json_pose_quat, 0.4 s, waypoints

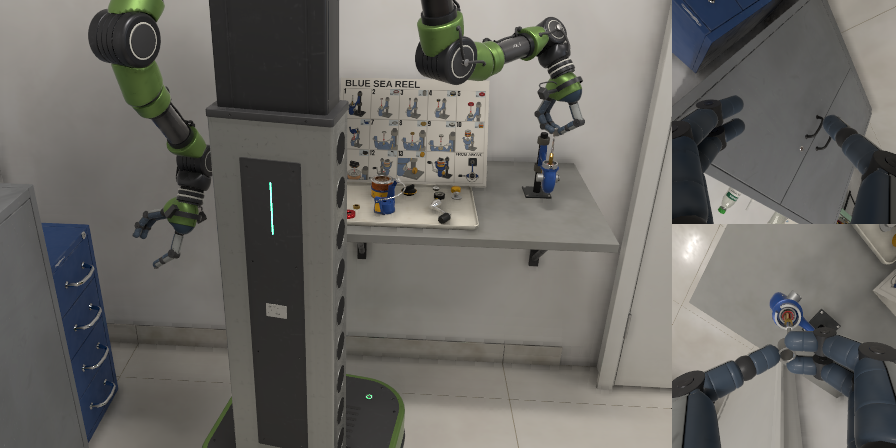R 398 -540 975, 0 1 -100, 58 81 1, 4, tips 0 -12 129, 12 9 130, -12 9 130. L -82 340 784, -23 66 -71, -54 -70 -47, 72, tips 0 45 145, 12 -44 146, -12 -44 146. Base. Camera -1352 -450 1567, 86 23 -45, 26 -97 0
{"right": {"position": [0.398, -0.540, 0.975], "rotation": [0.003, -0.306, -0.952, -0.004], "gripper": 0.004, "thumb": [0.000, -0.012, 0.129], "index": [0.012, 0.009, 0.130], "middle": [-0.012, 0.009, 0.130]}, "left": {"position": [-0.082, 0.340, 0.784], "rotation": [0.316, -0.897, 0.228, 0.207], "gripper": 0.072, "thumb": [0.000, 0.045, 0.145], "index": [0.012, -0.044, 0.146], "middle": [-0.012, -0.044, 0.146]}, "base": [0.000, 0.000, 0.000]}

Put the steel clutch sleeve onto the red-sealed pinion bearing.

{"right": {"position": [0.400, -0.536, 0.973], "rotation": [-0.009, -0.306, -0.952, -0.031], "gripper": 0.000, "thumb": [0.000, -0.009, 0.128], "index": [0.012, 0.007, 0.129], "middle": [-0.012, 0.007, 0.129]}, "left": {"gripper": 0.073, "thumb": [0.000, 0.046, 0.145], "index": [0.012, -0.045, 0.146]}}
